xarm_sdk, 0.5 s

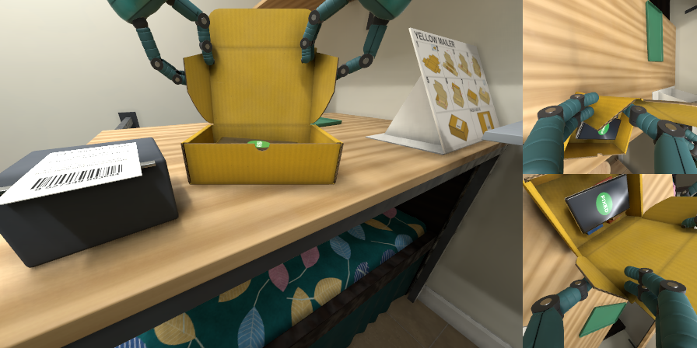R 570 -109 1018, 44 46 -77, 24 77 60, 40, tips 0 -29 145, 12 28 147, -12 28 146. L 577 117 1016, 47 -44 -76, 29 -74 60, 34, tips 0 24 145, 12 -23 146, -12 -30 147. Base. Head 0 25. Camera 193 0 977, 91 0 -42, 0 -100 0
right.set_servo_cartesian([569.8, -108.9, 1017.9, 142.3, 13.2, 152.6])
right.set_gripper_position(267)
right.move_thumb(0.0, -28.7, 145.4)
right.move_index(11.5, 28.2, 146.8)
right.move_middle(-11.5, 27.7, 146.3)
left.set_servo_cartesian([577.0, 117.5, 1015.7, 141.7, -12.9, 31.1])
left.set_gripper_position(228)
left.move_thumb(0.0, 24.1, 144.9)
left.move_index(11.5, -23.4, 146.4)
left.move_middle(-11.5, -30.3, 147.3)
base.move(0.0, 0.0, 0.0)
head.move(0.0, 25.0)

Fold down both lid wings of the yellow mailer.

right.set_servo_cartesian([567.2, -78.2, 1018.8, 141.4, 9.7, 147.6])
right.set_gripper_position(252)
right.move_thumb(0.0, -26.8, 145.0)
right.move_index(11.5, 28.3, 146.1)
right.move_middle(-11.5, 28.0, 146.4)
left.set_servo_cartesian([571.1, 108.2, 1016.6, 140.0, -3.5, 42.3])
left.set_gripper_position(225)
left.move_thumb(0.0, 25.2, 144.9)
left.move_index(11.5, -24.3, 146.4)
left.move_middle(-11.5, -26.9, 146.5)
base.move(0.0, -0.1, 0.0)
